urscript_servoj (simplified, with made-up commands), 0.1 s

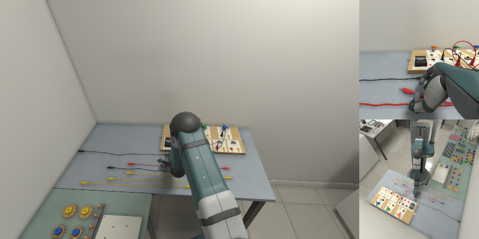R joints 4 61 111 -46 55, 640 -2 28, 46 46 -76, 71 -70 0, 13, tips 17 27 107, 17 67 108, 6 43 75. Torso joints 710. Base. Camera 19 141 873, 72 -29 -63, -37 -93 0
servoj([0.0659, 1.0722, 1.9451, -0.8004, 0.9627])
rq_move(220)
set_thumb([0.017, 0.027, 0.107])
set_index([0.017, 0.067, 0.108])
set_middle([0.006, 0.043, 0.075])
set_torso([0.710])
set_base([0.000, 0.000, 0.0000])

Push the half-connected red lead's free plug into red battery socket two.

servoj([0.0354, 1.1169, 1.8637, -0.7638, 0.9652])
rq_move(234)
set_thumb([0.017, 0.031, 0.104])
set_index([0.019, 0.057, 0.103])
set_middle([0.006, 0.043, 0.072])
set_base([0.000, 0.000, -0.0003])
